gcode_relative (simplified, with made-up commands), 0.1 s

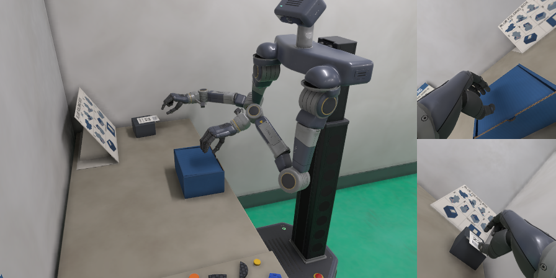R 502 -572 107, 78 1 -63, 62 16 77, 16, tips 15 25 125, 15 68 126, 6 44 74, -10 40 66, -21 39 60. L 416 -15 137, 41 -1 -91, -91 6 -41, 31, tips 15 -24 125, 21 -69 125, 4 -70 125, -12 -70 122, -28 -73 109. Base. Camera 747 1167 816, -24 -86 -46, -96 28 -2

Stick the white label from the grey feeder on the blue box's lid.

T1 G91 G1 X1.5 Y-7.4 Z-11.6 A1.3 B-3.4 C-1.5 S16.2
T2 G91 G1 X0.0 Y0.0 Z0.0 A0.0 B0.0 C0.0 S30.7
